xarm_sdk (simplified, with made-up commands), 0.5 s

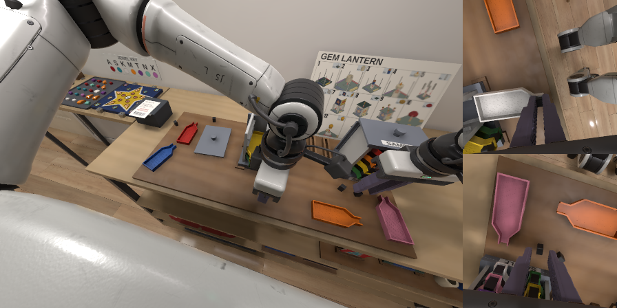R 450 -281 857, 15 2 -99, -17 99 0, 30. L 328 -5 885, 0 0 -100, -100 10 0, 11. Base. Camera 142 23 1263, 60 19 -78, 31 -95 0
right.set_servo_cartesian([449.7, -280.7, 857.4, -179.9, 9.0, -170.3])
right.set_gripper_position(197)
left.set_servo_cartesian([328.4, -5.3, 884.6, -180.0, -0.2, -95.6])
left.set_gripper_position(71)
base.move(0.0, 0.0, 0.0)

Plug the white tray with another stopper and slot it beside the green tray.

right.set_servo_cartesian([449.8, -280.8, 839.4, -179.9, 9.0, -170.8])
left.set_servo_cartesian([343.4, -0.9, 882.9, -179.7, 0.4, -95.2])
left.set_gripper_position(0)
